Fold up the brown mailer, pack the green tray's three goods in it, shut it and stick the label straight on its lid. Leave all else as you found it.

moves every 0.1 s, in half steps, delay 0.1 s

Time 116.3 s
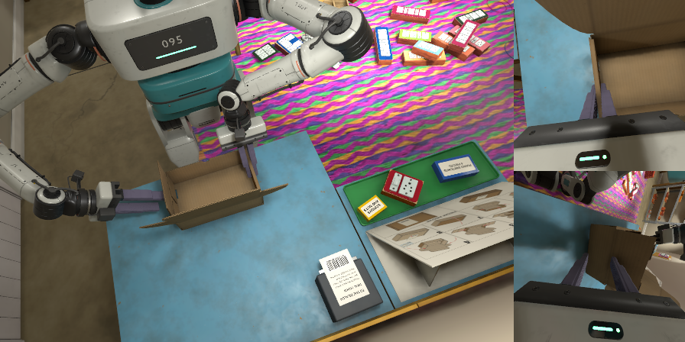C563 R417710335573564523561424519054e311650367 L478722359510593464405498470009e536621386

R539502520495502518500
R537506521490502525500
R533510522486502530500
R530512524484504531500
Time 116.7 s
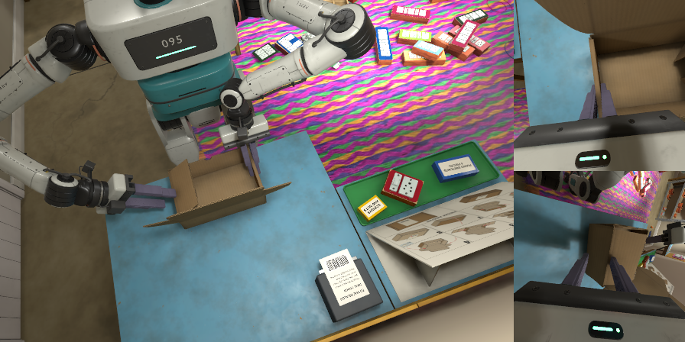C563 R421710337562577516574436522053e315649362 L480722360511593464405499470009e537621387

R526514522483506532500
R509516511478506533500
R504518510476506532500
R505528516477506534500
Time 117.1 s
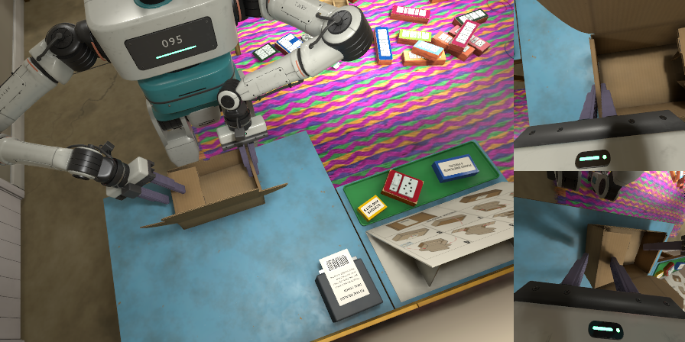C563 R424711340543590500587458527054e322649354 L479722360511593464405500470009e536621386

R505538518477506534500
R502552522477504534500e581520445
R497568525477502534500
R502504496503500498500 L501502497500500500500
